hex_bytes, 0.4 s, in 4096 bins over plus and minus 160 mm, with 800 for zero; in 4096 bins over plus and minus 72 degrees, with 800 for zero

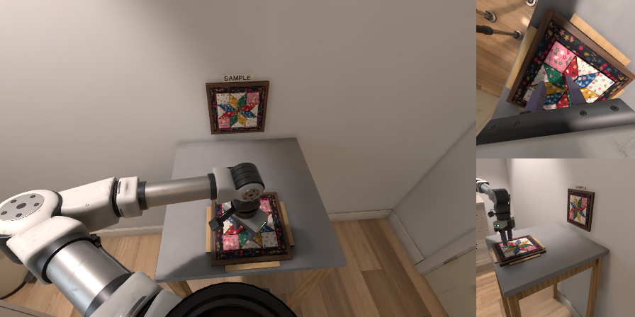R 17 591 289, 0 100 0, -76 0 64, 40. Base. Head -4 46. Camera 643, 0 72 70, 100 0 0

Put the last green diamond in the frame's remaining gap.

71C8296FF800800800461800800800800800
